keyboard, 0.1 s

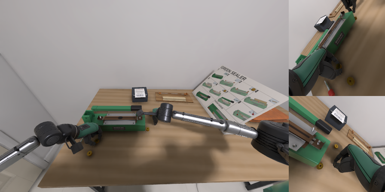R 77 470 366, 0 100 0, 1 0 100, 0, tips 15 41 124, 16 54 125, 6 44 72, -10 40 64, -21 39 58. L -231 481 258, 1 100 0, -48 0 -88, 8, tips 16 -31 124, 16 -63 125, 7 -45 63, -10 -43 56, -22 -42 51. Base. Head -12 29. Camera 496, 2 60 80, 100 -3 0

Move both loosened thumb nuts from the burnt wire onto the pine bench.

R> a4 r2 s3 e1 z15 middle 0 0 1 L> z2 thumb 0 2 0 index 0 -2 0
